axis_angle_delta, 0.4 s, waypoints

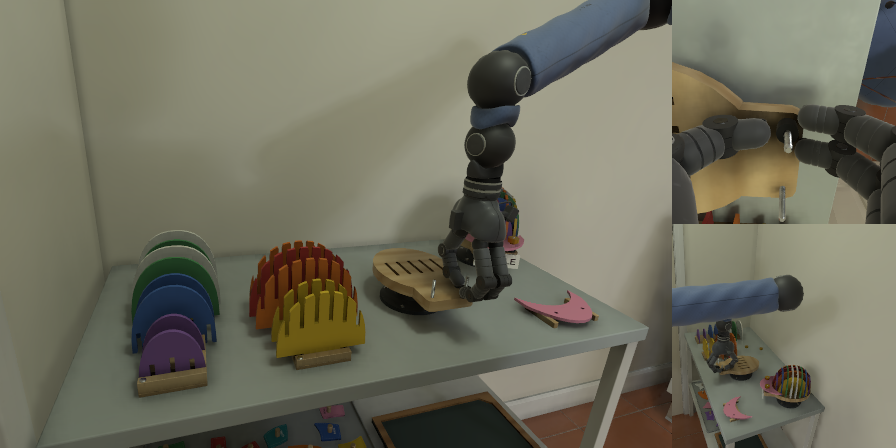R 565 11 878, 0 0 -100, -100 8 0, 20, tips 0 -22 158, 15 20 160, -15 20 160. Camera 59 504 1216, 86 -39 -32, -40 -92 5

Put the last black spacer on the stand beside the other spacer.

position: 0.1 -0.1 2.3; gripper: 2.2; thumb: 0.0 -0.1 0.0; index: 0.0 0.1 0.0; middle: 0.0 0.2 0.0
